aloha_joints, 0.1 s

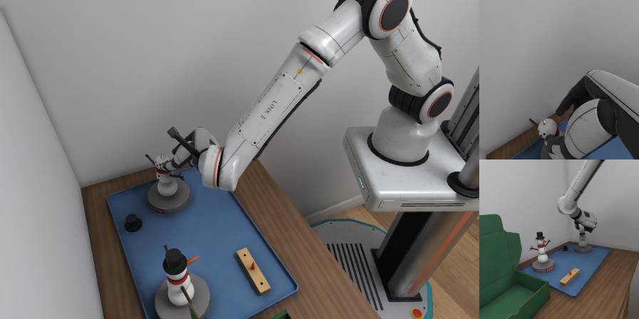R joints -26 39 99 137 -82 39, 709 48 192, 70 -28 -65, -36 -93 1, 25, tips 21 34 176, 21 99 178, 9 61 105, -14 57 94, -30 55 84. Torso joints 583. Base. Camera 544 743 814, -2 -74 -67, -100 2 1
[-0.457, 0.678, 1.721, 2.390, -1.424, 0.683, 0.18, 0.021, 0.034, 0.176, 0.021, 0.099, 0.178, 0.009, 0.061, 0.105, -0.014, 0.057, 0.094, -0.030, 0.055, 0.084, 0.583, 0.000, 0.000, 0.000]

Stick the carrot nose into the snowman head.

[-0.508, 0.622, 1.823, 2.345, -1.418, 0.582, 0.09, 0.021, 0.042, 0.176, 0.021, 0.090, 0.178, 0.009, 0.062, 0.106, -0.014, 0.057, 0.093, -0.029, 0.055, 0.084, 0.583, 0.000, 0.000, 0.000]
